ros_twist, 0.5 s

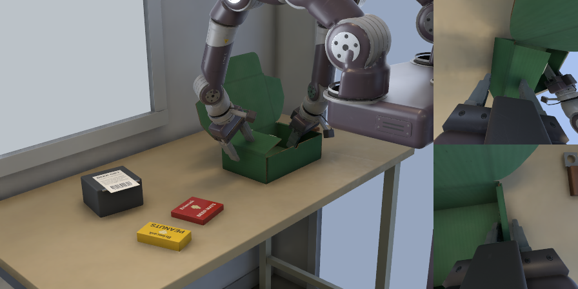R 462 -145 808, 50 -13 -86, 0 -99 15, 29. L 452 113 870, 0 -53 -85, 0 -85 53, 62. Base. Camera -543 1196 1426, 67 -66 -35, -71 -70 -3

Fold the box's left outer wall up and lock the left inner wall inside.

right_twist: {linear: {x: 0.000, y: 0.000, z: 0.000}, angular: {x: 0.00, y: 0.00, z: 0.00}}
right_gripper: {position: 0.029}
left_twist: {linear: {x: 0.004, y: -0.032, z: -0.060}, angular: {x: 0.60, y: -0.23, z: 0.09}}
left_gripper: {position: 0.034}
cmd_vel: {linear: {x: 0.000, y: 0.000}, angular: {z: 0.000}}
